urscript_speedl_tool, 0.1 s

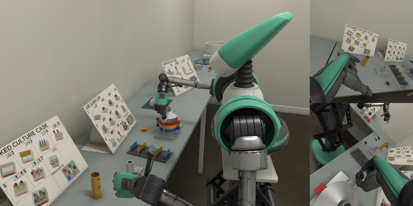R 47 687 1545, 0 100 0, -14 0 -99, 11, tips 15 29 124, 15 65 125, 6 45 62, -10 43 56, -22 42 51. L -82 586 809, 15 57 81, 98 1 -18, 68, tips 15 9 124, 15 -103 125, 6 -44 74, -10 -40 66, -21 -39 60. Base. Camera 828, 0 36 93, 100 1 0

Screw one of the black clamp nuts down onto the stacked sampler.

speedl(in_tool([-0.013, 0.008, -0.002, 0.00, 0.00, 0.00]), a=5) # right
rq_move(255) # right
set_thumb([0.000, 0.000, 0.000]) # right
set_index([0.000, 0.000, 0.000]) # right
set_middle([0.000, 0.000, 0.000]) # right
set_ring([0.000, 0.000, 0.000]) # right
set_little([0.000, 0.000, 0.000]) # right
speedl(in_tool([0.000, 0.000, 0.000, 0.00, 0.00, 0.00]), a=5) # left
rq_move(76) # left
set_thumb([0.000, 0.000, 0.000]) # left
set_index([0.000, 0.000, 0.000]) # left
set_middle([0.000, 0.000, 0.000]) # left
set_ring([0.000, 0.000, 0.000]) # left
set_little([0.000, 0.000, 0.000]) # left
set_base([0.000, 0.000, 0.00])
